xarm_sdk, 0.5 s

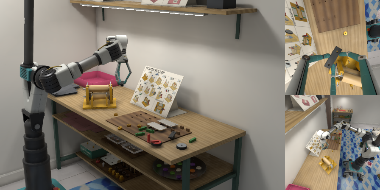R 668 13 997, -1 1 -100, -74 67 1, 38, tips 0 -15 200, 25 18 200, -25 17 200. Base. Camera -722 -2022 1663, 58 76 -29, 79 -61 -1
arm.set_servo_cartesian([667.7, 13.3, 996.9, 179.2, -0.3, -132.1])
arm.set_gripper_position(185)
arm.move_thumb(0.0, -15.4, 199.6)
arm.move_index(24.7, 17.7, 199.8)
arm.move_middle(-24.8, 17.5, 199.9)
base.move(0.0, 0.0, 0.0)

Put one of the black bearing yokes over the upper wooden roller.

arm.set_servo_cartesian([661.6, 147.3, 1014.7, 179.0, -0.1, -122.5])
arm.set_gripper_position(112)
arm.move_thumb(0.0, -8.3, 197.6)
arm.move_index(24.8, 14.3, 199.6)
arm.move_middle(-24.7, 14.0, 199.7)
